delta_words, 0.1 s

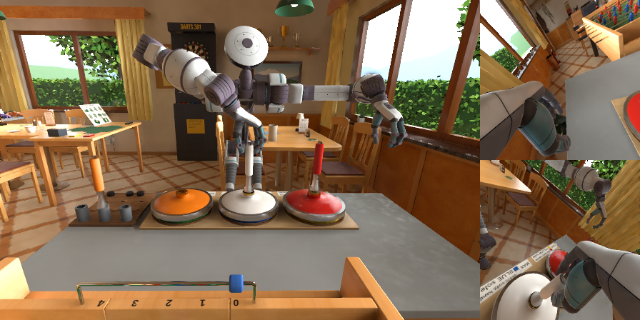R 33 222 881, 0 100 -1, 95 0 31, 36, tips 21 31 153, 30 88 155, 5 85 154. L 607 202 945, 1 100 1, -35 0 94, 50, tips 22 -23 153, 30 -93 154, 6 -93 154. Base. Camera 505, 0 29 96, 100 -1 0

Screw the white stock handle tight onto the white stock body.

R right 3 down 1 near 2 tipaway 1 ccw 29 close 1t500499500i500498500m500500500 L right 1 down 1 tipaway 0t500500500i500500500m500500500 B500500500
